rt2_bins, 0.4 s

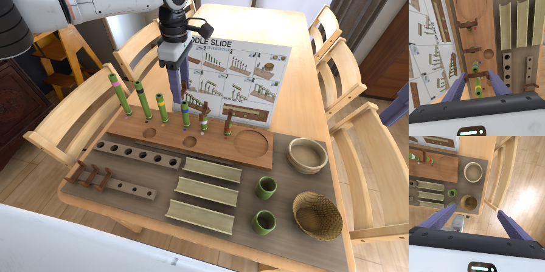R 409 -285 1074, 0 0 -100, 0 -100 0, 128. L 581 202 908, -1 0 -100, -100 1 1, 65. Base. Head 14 52. Camera 143 18 1279, 60 15 -79, 24 -97 0

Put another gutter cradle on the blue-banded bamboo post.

0 128 128 128 128 128 128 0 131 127 119 128 128 128 145 128 128 128 128 128
